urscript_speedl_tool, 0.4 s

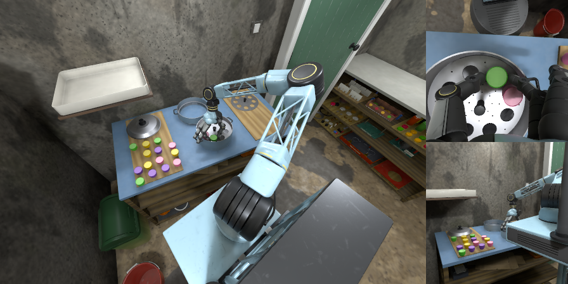R 2 826 676, 2 94 -35, -93 -12 -36, 46, tips 0 -36 176, 30 111 168, 0 33 178, -30 113 167. Camera 925, 0 80 61, 100 0 0

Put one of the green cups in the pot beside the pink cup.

speedl(in_tool([0.019, 0.011, -0.046, 0.00, 0.00, -0.02]), a=5)
rq_move(173)
set_thumb([0.000, -0.003, 0.000])
set_index([0.000, 0.000, 0.000])
set_middle([0.000, 0.000, 0.000])
set_ring([0.000, 0.000, 0.000])
